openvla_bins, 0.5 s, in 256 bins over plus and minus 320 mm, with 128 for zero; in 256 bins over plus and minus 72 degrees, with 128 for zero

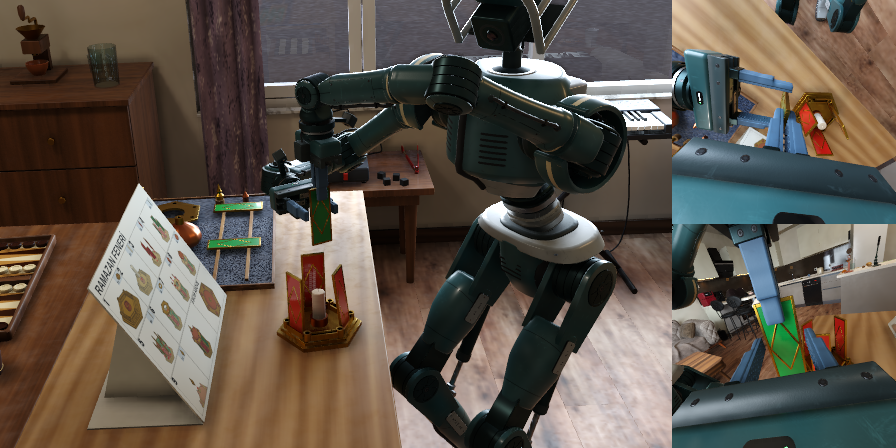R -34 -26 1710, 48 35 -80, -87 24 -42, 56. L -32 -62 1688, 4 91 42, 48 35 -81, 4. Base. Camera 880, -3 -91 -42

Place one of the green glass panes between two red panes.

119 125 140 132 124 135 129 126 134 118 128 119 124 0 128 128 128
